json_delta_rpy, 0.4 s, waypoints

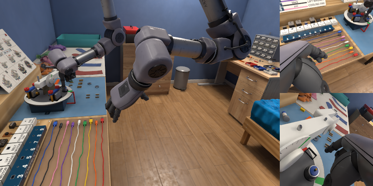R 188 -375 120, -2 -4 -100, -57 -82 4, 70, tips 15 -12 123, 26 102 126, 5 43 75, -11 40 66, -27 37 59. L 180 211 269, -53 -26 -81, -77 55 32, 96, tips 15 12 123, 26 -105 124, 5 -106 125, -16 -106 122, -40 -102 103. Base. Camera 493 598 568, -60 -65 -46, -75 66 5

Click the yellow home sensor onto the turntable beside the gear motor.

{"right": {"position": {"x": 7.1, "y": 11.5, "z": 17.1}, "rotation": {"roll": 0.5, "pitch": -2.8, "yaw": 21.6}, "grip": 0.55, "thumb": {"thumb_x": 0.5, "thumb_y": 14.0, "thumb_z": 0.9}, "index": {"index_x": -0.4, "index_y": -10.6, "index_z": 0.1}, "middle": {"middle_x": 0.0, "middle_y": -0.1, "middle_z": -0.7}, "ring": {"ring_x": -0.3, "ring_y": -0.1, "ring_z": 0.0}, "little": {"little_x": -0.2, "little_y": -0.2, "little_z": -0.1}}, "left": {"rotation": {"roll": 0.1, "pitch": 0.0, "yaw": 0.3}}, "base": {"forward": 0.3, "left": 0.5, "turn_left": 0.0}}
